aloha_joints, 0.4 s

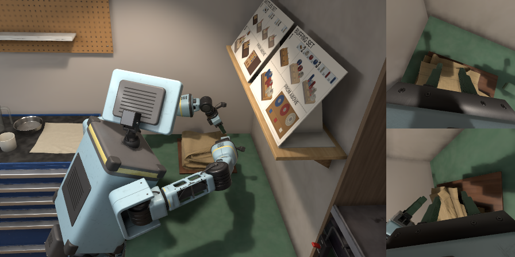R joints 127 4 -110 67 -99 29 101, 696 102 120, 55 53 -64, -20 -66 -72, 50. L joints 116 34 -77 63 76 -66 15, 751 263 137, 51 -15 -84, -26 -97 2, 40. Torso joints 376. Base. Camera -190 -1099 1241, 40 73 -56, 89 -45 4
[2.016, 0.592, -1.348, 1.104, 1.319, -1.159, 0.258, 0.36, 2.223, 0.079, -1.922, 1.166, -1.724, 0.502, 1.770, 0.45, 0.376, 0.000, 0.000, 0.000]

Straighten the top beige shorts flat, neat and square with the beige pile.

[2.009, 0.591, -1.347, 1.181, 1.299, -1.191, 0.390, 0.36, 2.223, 0.078, -1.923, 1.166, -1.724, 0.502, 1.771, 0.45, 0.376, 0.000, 0.000, 0.000]
